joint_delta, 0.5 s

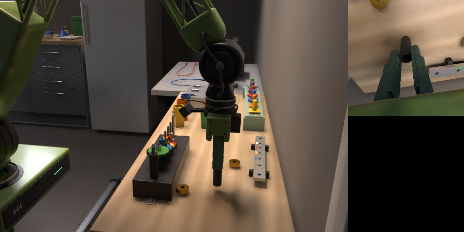R joints 1 26 122 0 32 -1, 685 -16 61, 0 0 -100, 0 100 0, 17. Torso joints 544. Base. Camera 718 -699 426, -18 93 -33, 98 19 0

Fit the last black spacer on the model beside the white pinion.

R430427531505542566483 B500500500
